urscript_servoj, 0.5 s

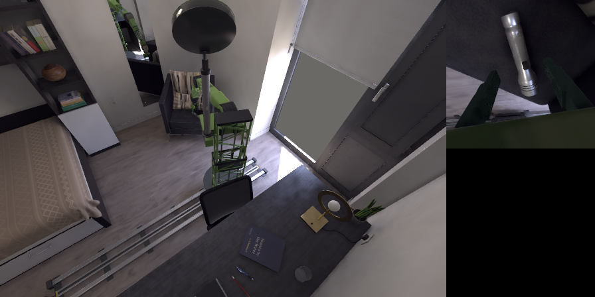R joints -11 97 55 0 28 -20, 980 180 525, 0 0 -100, 51 -86 0, 72. Torso joints 895. Base. Camera -1151 375 2345, 60 -18 -78, -23 -97 4
servoj([-0.1933, 1.6848, 0.9659, 0.0012, 0.4950, -0.3486])
rq_move(78)
set_torso([0.895])
set_base([0.000, 0.000, 0.0000])

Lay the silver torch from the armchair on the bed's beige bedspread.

servoj([-0.1994, 1.8057, 0.7462, 0.0012, 0.5935, -0.3478])
set_base([0.000, 0.000, -0.0002])
